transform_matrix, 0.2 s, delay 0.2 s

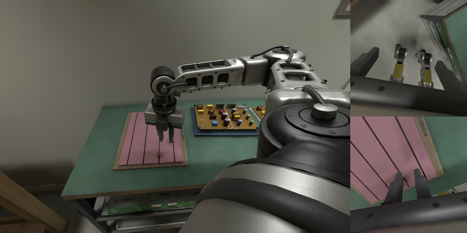R 342 -315 891, 0 0 -100, -88 -48 0, 23. L 388 113 1022, 0 0 -100, 0 -100 0, 110. Base. Head -50 40. Camera 95 -65 1275, 49 -59 -64, -77 -64 0
right matrix: 0.484 -0.875 -0.001 0.342 -0.875 -0.484 -0.004 -0.315 0.003 0.003 -1.000 0.891; gripper: 0.023
left matrix: 1.000 0.002 0.000 0.388 0.002 -1.000 0.000 0.113 0.000 0.000 -1.000 1.022; gripper: 0.110
base: 0.000 0.000 0.000
head: -0.874 0.691

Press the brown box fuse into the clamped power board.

right matrix: 0.692 -0.722 0.001 0.341 -0.722 -0.692 0.005 -0.274 -0.003 -0.004 -1.000 0.884
